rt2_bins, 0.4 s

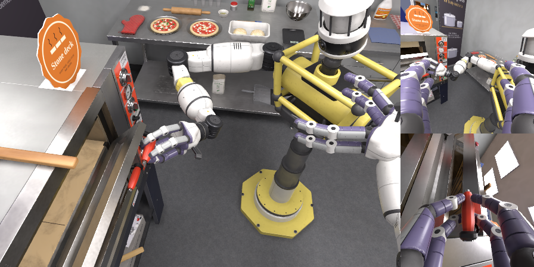R 885 -148 1258, 95 7 30, -31 30 90, 14, tips 31 -18 233, 29 22 234, -29 12 233, -29 -9 232. L 449 218 1528, 7 -98 -20, -98 -10 15, 202, tips 30 117 235, 29 -117 234, -29 -117 234, -29 117 234. Camera 1087 475 2109, -37 -52 -77, -81 58 0

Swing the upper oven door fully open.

0 119 136 85 85 85 132 255 128 128 128 128 128 128 128 128 128 128 128 128 128 128 128 128 128 128 0 128 128 128 128 128 128 128 128 128 128 128 128
